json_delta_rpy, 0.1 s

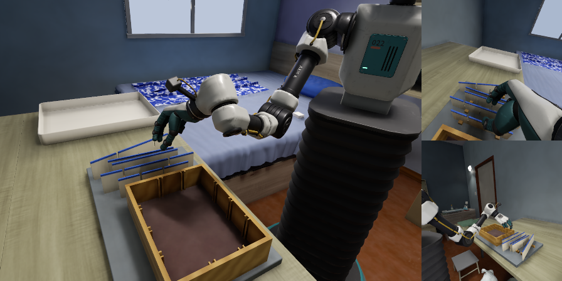R 526 -427 174, 39 -26 -88, -47 -88 6, 31, tips 15 22 124, 24 66 126, 7 70 125, -10 40 66, -22 39 60. Base. Camera 951 7 512, -74 -47 -48, -56 82 5

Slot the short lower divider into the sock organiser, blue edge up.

{"arm": {"position": {"x": 1.9, "y": -0.5, "z": -5.1}, "rotation": {"roll": 1.2, "pitch": 2.3, "yaw": 0.5}, "grip": 0.18, "thumb": {"thumb_x": 0.0, "thumb_y": 3.6, "thumb_z": 0.0}, "index": {"index_x": 0.0, "index_y": -1.5, "index_z": 0.0}, "middle": {"middle_x": 0.0, "middle_y": 1.4, "middle_z": 0.1}}}
